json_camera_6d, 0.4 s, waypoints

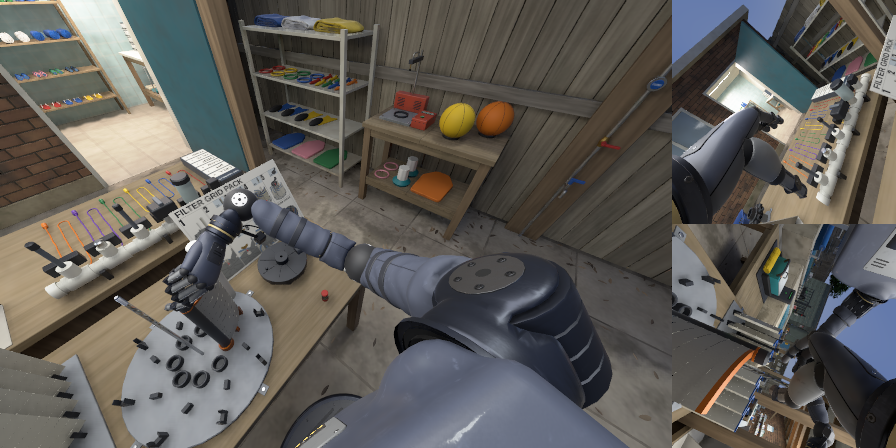R -329 138 451, -85 53 2, 41 68 -61, 25, tips 15 19 124, 15 75 125, 6 43 74, -10 41 65, -22 39 58. L -672 21 408, -29 31 91, 11 95 -29, 96, tips 15 12 123, 21 -106 124, 4 -106 125, -13 -107 122, -28 -104 102. Base. Head -40 46. Camera 1463, 0 -69 -72
{"right": {"position": [-0.329, 0.138, 0.451], "rotation": [0.333, 0.515, 0.790, 0.407, 0.677, -0.613], "gripper": 0.025, "thumb": [0.015, 0.019, 0.124], "index": [0.015, 0.075, 0.125], "middle": [0.006, 0.043, 0.074], "ring": [-0.010, 0.041, 0.065], "little": [-0.022, 0.039, 0.058]}, "left": {"position": [-0.672, 0.021, 0.408], "rotation": [0.952, -0.013, 0.305, 0.106, 0.951, -0.289], "gripper": 0.096, "thumb": [0.015, 0.012, 0.123], "index": [0.021, -0.106, 0.124], "middle": [0.004, -0.106, 0.125], "ring": [-0.013, -0.107, 0.122], "little": [-0.028, -0.104, 0.102]}, "base": [0.000, 0.000, 0.000], "head": [-0.699, 0.803]}

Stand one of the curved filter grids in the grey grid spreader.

{"right": {"position": [-0.330, 0.136, 0.450], "rotation": [0.332, 0.517, 0.789, 0.408, 0.676, -0.614], "gripper": 0.026, "thumb": [0.015, 0.019, 0.124], "index": [0.015, 0.075, 0.125], "middle": [0.006, 0.043, 0.075], "ring": [-0.010, 0.040, 0.066], "little": [-0.021, 0.039, 0.059]}, "left": {"position": [-0.672, 0.021, 0.408], "rotation": [0.952, -0.013, 0.305, 0.106, 0.951, -0.289], "gripper": 0.096, "thumb": [0.015, 0.012, 0.123], "index": [0.021, -0.106, 0.124], "middle": [0.004, -0.106, 0.125], "ring": [-0.013, -0.107, 0.122], "little": [-0.028, -0.104, 0.102]}, "base": [0.000, 0.000, 0.000], "head": [-0.698, 0.803]}
